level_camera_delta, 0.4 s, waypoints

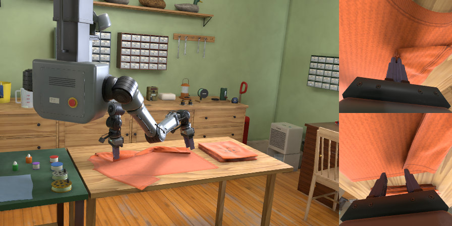R 172 625 2044, 29 96 4, -40 9 91, 48. L -262 651 1842, 7 99 16, -55 -9 83, 3. Base. Camera 692, 1 20 98, 100 -7 0

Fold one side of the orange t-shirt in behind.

R491505518505524497500 L500500500500500500498 B500500500
